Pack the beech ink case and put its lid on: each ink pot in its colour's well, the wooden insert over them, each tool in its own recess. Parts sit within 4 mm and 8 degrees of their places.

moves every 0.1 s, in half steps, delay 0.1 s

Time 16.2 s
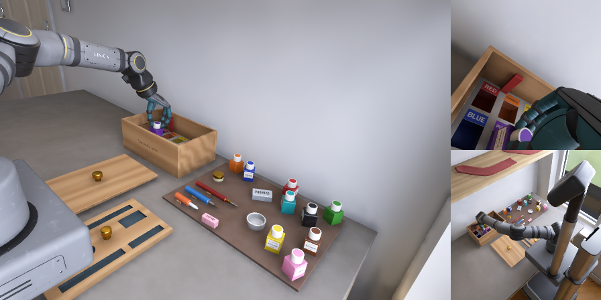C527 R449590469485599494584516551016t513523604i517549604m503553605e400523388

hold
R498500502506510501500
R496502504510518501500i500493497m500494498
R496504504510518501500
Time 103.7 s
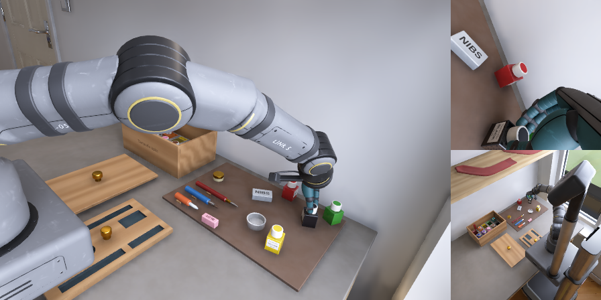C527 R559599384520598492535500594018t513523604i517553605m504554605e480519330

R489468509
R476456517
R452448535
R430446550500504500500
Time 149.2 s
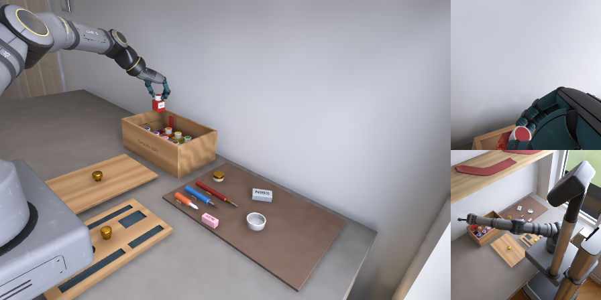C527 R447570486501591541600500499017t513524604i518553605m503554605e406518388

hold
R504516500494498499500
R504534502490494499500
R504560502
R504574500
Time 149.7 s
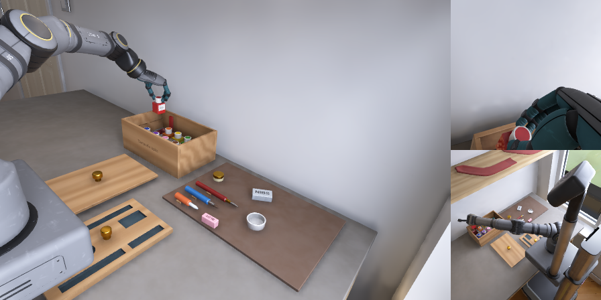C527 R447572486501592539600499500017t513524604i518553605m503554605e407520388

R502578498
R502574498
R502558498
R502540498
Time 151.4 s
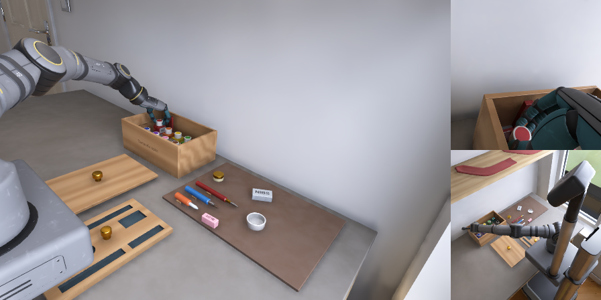C527 R448594486501593537600498503017t513524604i518553605m503554605e408532390

R502520498
Rt500513497
hold
hold
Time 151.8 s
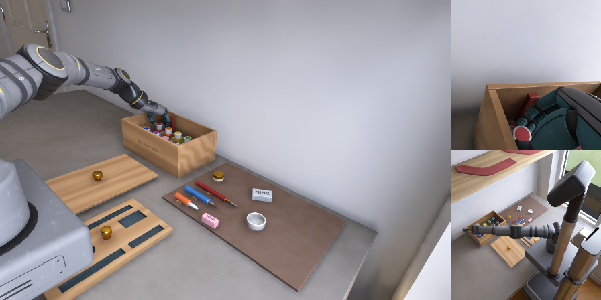C527 R448598486501593537600498503017t513524604i518553605m503554605e409534391

hold
Rt500510497i500495498m500495498
Rt500503499i500498499m500498499
Rt500499500i500501500m500501500
Rt500499500i500501500
Rt500498500i500502500m500502500
Rt500498500i500502500m500503500
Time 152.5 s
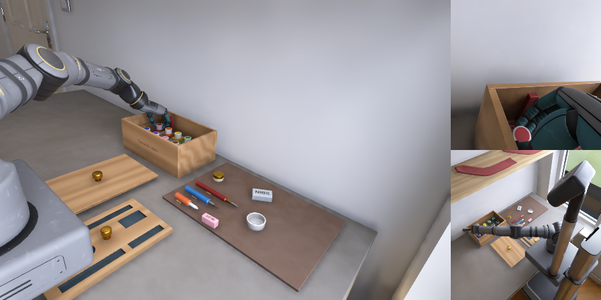C527 R448598486501593538600498503020t513522605i518554605m503556605e409534391

Rt500495500i500505500m500505500
Rt500496500i500505501
Rm500502500
Rt500499500i500502500
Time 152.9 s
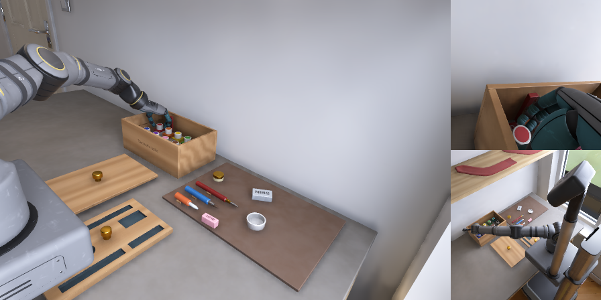C527 R448598486501593538600498503030t513518605i518560606m503561605e409534391

R502496498
R502476500
R500452500
R500424500
R500406498
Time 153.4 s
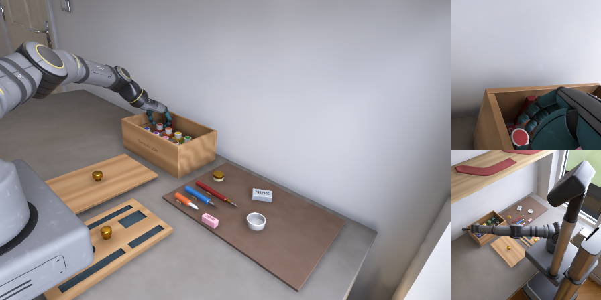C527 R448595486501593538600498503030t513518605i518560605m503561605e408533390

R502406498
R502418498
R502446498
R502470498
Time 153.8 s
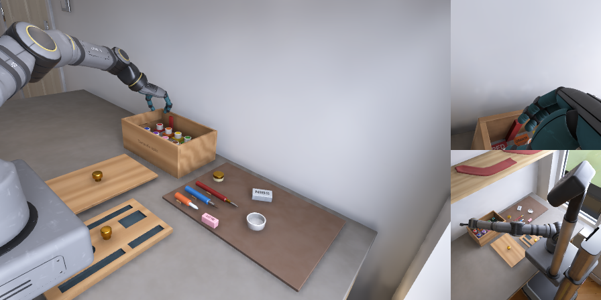C527 R448581486501593538600498503030t513518605i518560605m503561605e407524389

hold
hold
hold
hold
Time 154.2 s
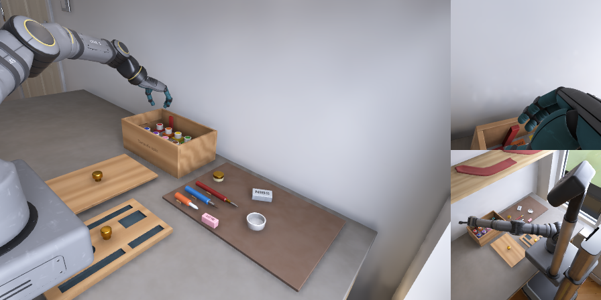C527 R448578486501593537600498503030t513518605i518560605m503561605e407522389

B496501500
B485505500
B471510500
B458515500
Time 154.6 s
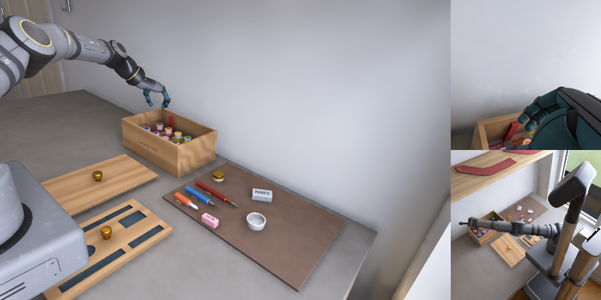C527 R445578484500593537600499503030t513518605i518561605m503561605e405522388

B450518501
B448518501
B452517500
B460514500
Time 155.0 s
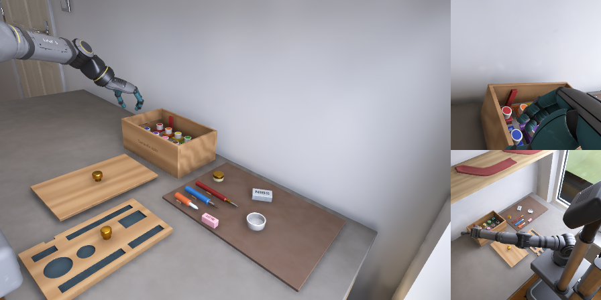C527 R424578473501593538600498503030t513518605i518561605m503561605e386522377

B473509500
B488504500
hold
hold
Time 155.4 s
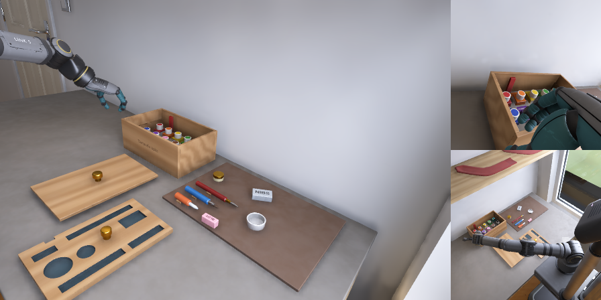C527 R416577468501593538600498503030t513518605i518561605m503561605e375522371

hold
hold
R500498498
hold
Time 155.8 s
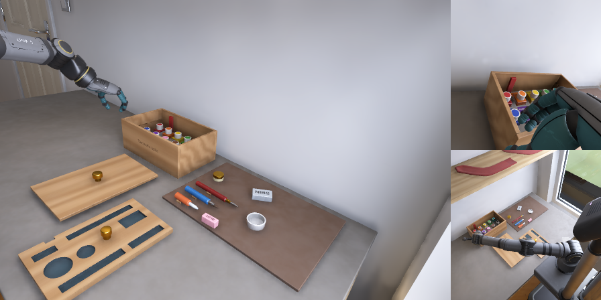C527 R416578468501593538600498503030t513518605i518561605m503561605e375522371

hold
R509502479498490498500t500498500i500503500m500503500
R517506456496480496500t500497500
R525510426495468493500
R529512407493460493500
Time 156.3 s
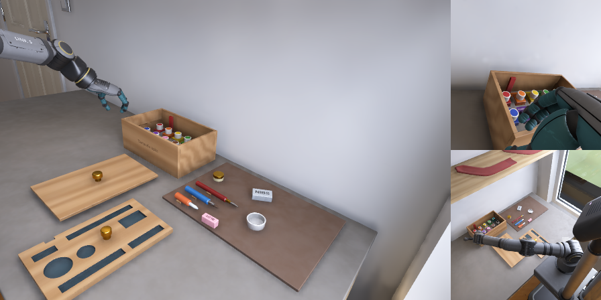C527 R417578466500593537600497507034t512517605i518563605m503563605e373518369

R530516395491454491500
R531518389491452491500
R531520387491452491500
R531520387489452491500
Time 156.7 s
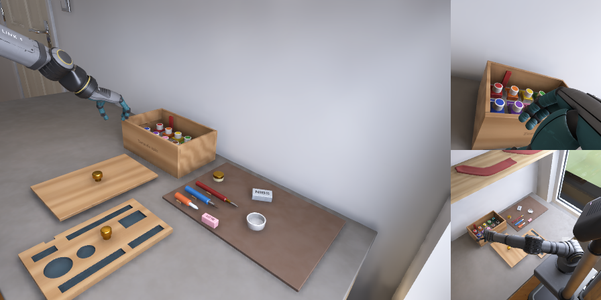C527 R421580451496594533595493530036t512515605i518563605m503564605e369503362

R531520389489452491500
R531520389489452491500
R531520391491452493500
R533518393491452493500
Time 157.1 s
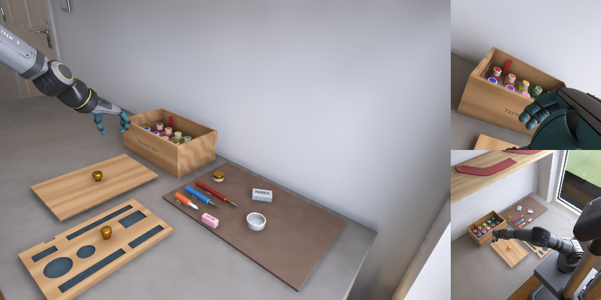C527 R426583433494596527584491554036t512515605i518563605m503564605e374491355

R537516404491450493500
R544516417491450491500
R554516430491450491500e586484474
R562516435491452491500e579494479
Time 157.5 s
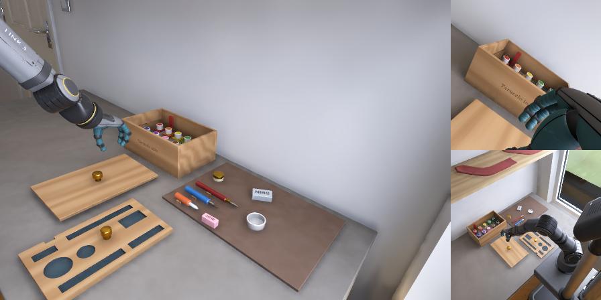C527 R431586417492598520566490575036t512515605i518563605m503564605e387484348

R567518429491452493500e575500483
R568518421491452493500
R565518411491452493500
R560518402491452493500
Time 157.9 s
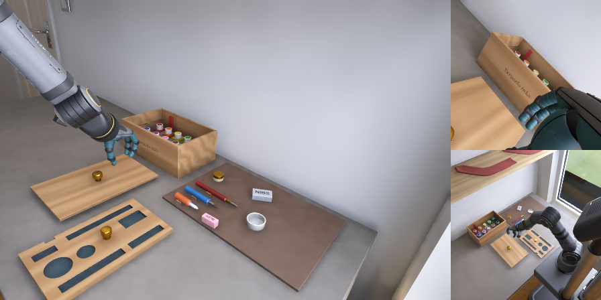C527 R441589406493599513544491590036t512515605i518563605m503564605e398483345

R546518401491450493500
R532516401491450491500
R511514405491450491500
R495512409491452491500
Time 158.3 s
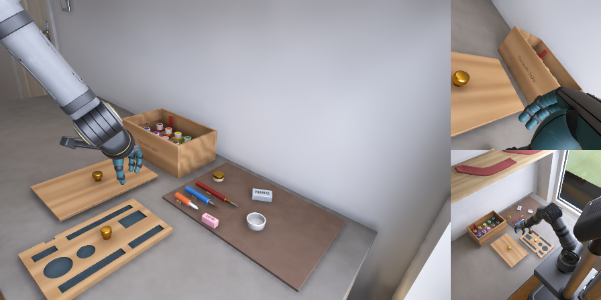C527 R449592391495600507518494598036t512515605i518563605m503564605e406484343

R484512414491456493500
R479514417493460493500
R484520414495472495500
R490526410
